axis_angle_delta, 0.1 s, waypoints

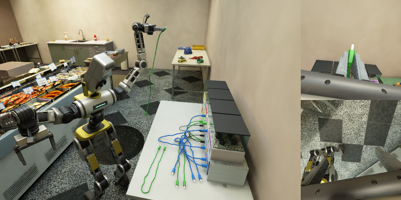R 350 -460 362, 0 0 -100, 0 -100 0, 110. L 251 515 804, 93 35 -7, 35 -94 0, 14. Base. Camera 1105 -544 911, -61 65 -45, 74 68 -2

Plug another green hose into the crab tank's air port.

right position: -0.1 0.0 0.0
left position: 2.4 1.4 1.1; rotation: -0.37 0.68 0.63 1.7; gripper: 0.0
base: 0.0 0.0 0.0
